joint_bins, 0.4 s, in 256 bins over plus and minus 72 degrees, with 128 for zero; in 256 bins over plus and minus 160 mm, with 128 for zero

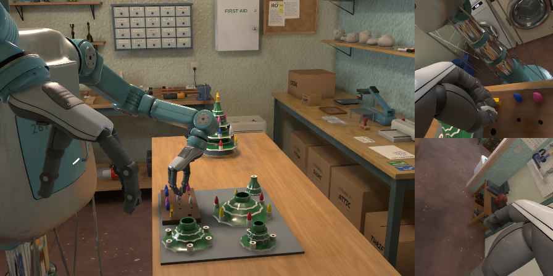R joints 48 67 -17 119 68 -96 33, 429 -371 413, 0 0 -100, 100 0 0, 96, tips 15 -12 123, 21 106 124, 4 106 125. L joints 1 58 -13 95 92 -93 -108, 267 381 95, 0 0 -100, 45 89 0, 4, tips 16 -37 124, 24 -56 125, 6 -57 126. Torso joints 510. Base. Camera 707 -797 619, -28 92 -28, 96 28 -2

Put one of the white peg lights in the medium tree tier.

128 128 128 128 128 128 128 255 128 128 128 128 128 128 128 128 128 157 105 108 133 115 120 152 0 128 127 128 128 128 128 128 128 128 128 128 128 128
